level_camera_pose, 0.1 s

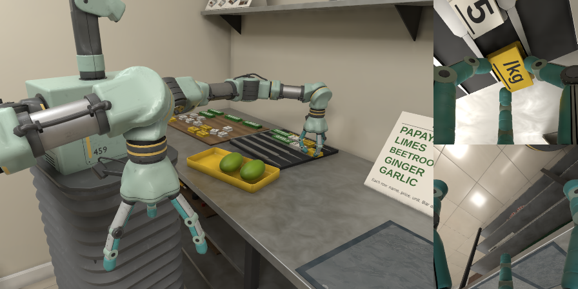R -105 335 435, 0 100 0, 71 0 70, 142, tips 0 -82 147, 71 41 147, -71 41 147. L 395 486 1186, 1 100 0, 83 -1 56, 45, tips 0 33 146, 24 -13 145, -26 -15 145. Base. Camera 523, 0 36 93, 100 0 0
R474584359500600500571500570142t500500500i500500500m500500500 L599621547501600500583499556045t500500500i500500500m500500500 B500500500

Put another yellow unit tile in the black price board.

L598622548500600500583499556029t500491498i501503500m504508498
